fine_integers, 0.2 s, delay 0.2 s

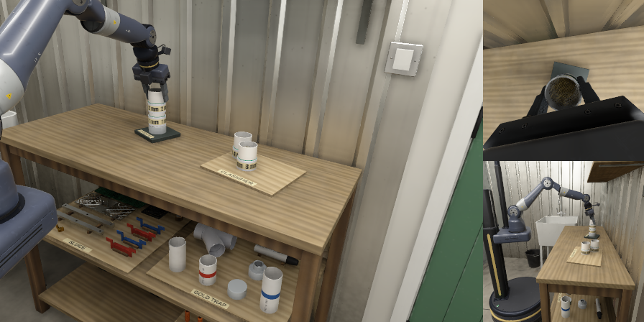R 734 -133 143, 35 -7 -93, -18 -98 0, 55. Base. Camera -478 -554 490, 91 8 -42, 12 -99 7
73375,-13275,14294,30415,-2745,5580,5489,0,0,0

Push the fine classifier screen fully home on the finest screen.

73310,-13231,13273,30418,-2748,5580,4494,-1,1,2
